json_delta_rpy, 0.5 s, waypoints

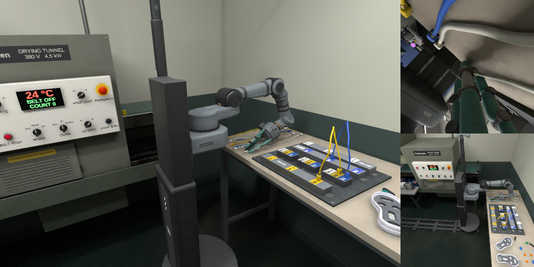R 352 39 873, -91 -1 -42, 42 0 -91, 27. Base. Camera -355 -874 1385, 39 86 -34, 90 -43 -5

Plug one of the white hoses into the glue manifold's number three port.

{"arm": {"position": {"x": 0.0, "y": 0.0, "z": -2.0}, "rotation": {"roll": 0.0, "pitch": 0.1, "yaw": 0.0}, "grip": 0.13}, "base": {"forward": 0.1, "left": -0.1, "turn_left": 0.0}}
